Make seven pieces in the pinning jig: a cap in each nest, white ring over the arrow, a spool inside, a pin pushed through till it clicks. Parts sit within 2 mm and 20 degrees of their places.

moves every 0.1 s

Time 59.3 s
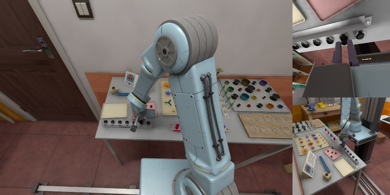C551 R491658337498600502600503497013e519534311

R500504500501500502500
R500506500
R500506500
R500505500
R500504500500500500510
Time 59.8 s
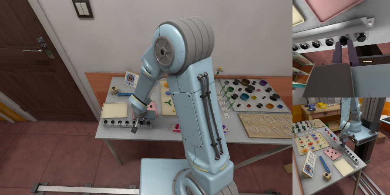C551 R491660337496600503600504497014e518535312

R500503500500500500504
hold
hold
hold
R499499500
R499497500
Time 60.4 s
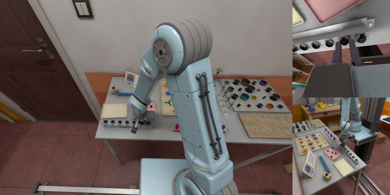C551 R491661337496600503600504497018e517536313

R499494502500503500500
R499492506499508499500
R499492514499517499500
R499493522499526500500
R500497529499536499500
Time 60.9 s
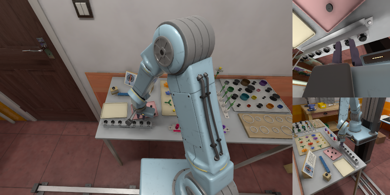C551 R491657343497600503596504473018e518535312

R500503534498543499500
R499510533498544499500
R499515531499540499500
R499518524499530499500
R500519516500519500500e493517516
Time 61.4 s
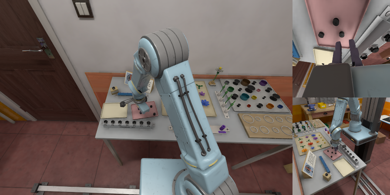C551 R490664360500600500550500414018e510544319

R501515507500510500500
R500510502
R499505500
hold
hold
